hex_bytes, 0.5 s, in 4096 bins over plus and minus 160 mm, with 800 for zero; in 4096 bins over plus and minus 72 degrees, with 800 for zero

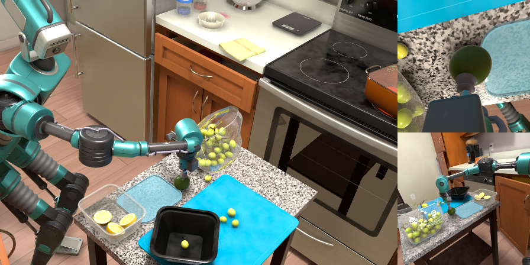R 37 1010 1058, 0 100 0, -66 0 -75, 40. Camera 1817, 5 61 79, 100 -8 0

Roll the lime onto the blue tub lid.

7F990F7BB800800800000
